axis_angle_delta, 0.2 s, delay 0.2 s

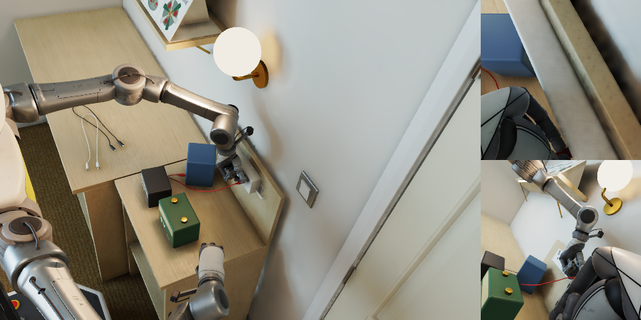R 515 -301 1013, 19 46 -87, 48 73 49, 0, tips 23 48 87, 19 51 134, 6 47 80, -11 43 72. L 769 -62 974, 24 -68 -69, 2 -71 71, 0, tips 18 -40 122, 19 -60 123, 7 -49 68, -11 -46 60. Base. Camera 167 -875 2153, 40 56 -73, 88 -46 13

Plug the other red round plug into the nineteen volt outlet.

right position: 0.0 0.0 0.0; thumb: 0.0 -0.1 0.0; index: 0.0 0.1 0.1; middle: 0.0 0.0 0.0; ring: 0.0 0.0 0.0
left position: -0.2 -0.1 0.0; rotation: 0.08 0.75 -0.65 0.2; gripper: 0.1; thumb: 0.0 0.1 0.0; index: 0.0 -0.1 0.0; middle: 0.0 0.0 0.0; ring: 0.0 0.0 0.0
base: 0.0 0.0 0.0
